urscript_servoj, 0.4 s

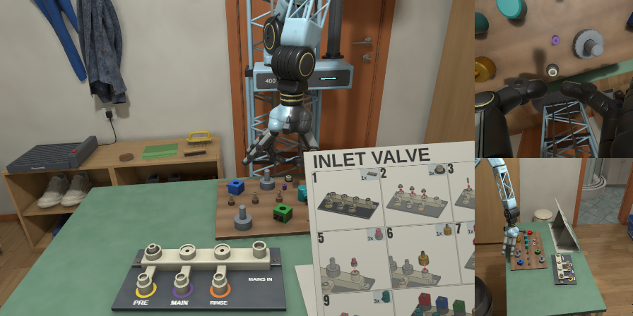R joints -25 36 -29 133 46 21 60, 522 -10 63, 0 -3 -100, -23 -97 3, 16, tips 0 -21 158, 30 118 163, 0 18 160, -30 125 157. Torso joints 555. Base. Camera 1335 -63 458, -90 -10 -42, -9 99 -6
servoj([-0.4415, 0.6309, -0.5107, 2.3180, 0.8100, 0.3699, 1.0400])
rq_move(229)
set_thumb([0.000, -0.021, 0.158])
set_index([0.030, 0.118, 0.163])
set_middle([0.000, 0.018, 0.160])
set_ring([-0.030, 0.125, 0.157])
set_torso([0.555])
set_base([0.000, 0.000, 0.0000])

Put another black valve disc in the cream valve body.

servoj([-0.3378, 0.6961, -0.3930, 2.3047, 0.8910, 0.2871, 0.9574])
rq_move(228)
set_index([0.030, 0.121, 0.160])
set_middle([0.000, 0.019, 0.160])
set_ring([-0.030, 0.126, 0.156])
set_base([0.000, 0.000, -0.0001])
